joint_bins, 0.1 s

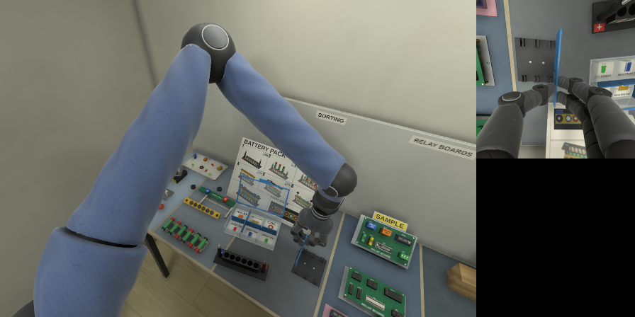R joints 143 51 76 115 53 15 81, -33 -856 97, 5 0 -100, 97 25 5, 0, tips 0 -10 176, 15 9 177, -15 9 177. Torso joints 661. Base. Camera -146 -382 845, 53 -54 -65, -71 -70 1

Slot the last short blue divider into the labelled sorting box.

125 121 136 136 122 116 126 1 128 128 128 128 128 128 128 128 128 128 128 128 128
